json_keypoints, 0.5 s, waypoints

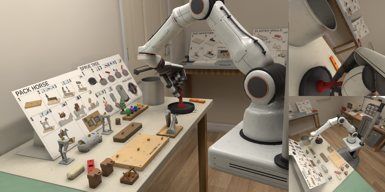R 598 -291 908, -40 -14 -91, 20 -98 7, 1, tips 19 52 176, 23 85 178, 9 64 89, -15 61 79, -32 59 73. Base. Camera -245 974 1341, 62 -73 -27, -77 -63 -8
{"arm": {"points": [645.6, -274.0, 1016.8, 595.7, -280.9, 907.4, 599.9, -301.9, 908.9], "thumb": [19.4, 51.6, 175.7], "index": [23.4, 84.6, 178.5], "middle": [9.0, 64.1, 89.4], "ring": [-14.8, 60.9, 79.4], "little": [-31.7, 59.1, 72.8]}, "base": [0.0, 0.0, 0.000]}

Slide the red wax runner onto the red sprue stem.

{"arm": {"points": [645.5, -273.9, 1016.7, 594.1, -273.4, 906.7, 601.3, -309.3, 909.3], "thumb": [20.1, 40.4, 176.6], "index": [21.5, 93.5, 178.4], "middle": [9.0, 61.7, 98.2], "ring": [-14.2, 57.7, 87.0], "little": [-30.4, 56.1, 78.9]}, "base": [0.0, 0.2, 0.000]}
